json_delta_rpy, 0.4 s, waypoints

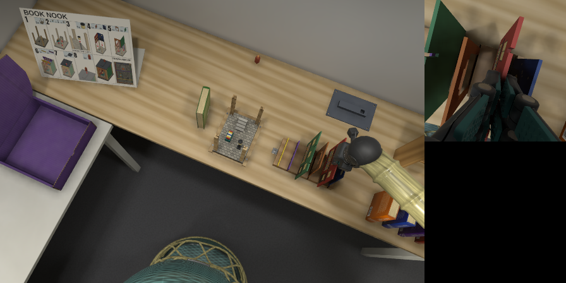R 643 -366 200, 18 -2 -98, -14 -99 -1, 3. Base. Camera 251 -23 1332, 28 8 -96, 27 -96 0

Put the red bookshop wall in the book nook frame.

{"arm": {"position": {"x": 3.7, "y": 10.8, "z": 160.3}, "rotation": {"roll": -0.3, "pitch": 0.0, "yaw": 5.3}, "grip": 0.00}}
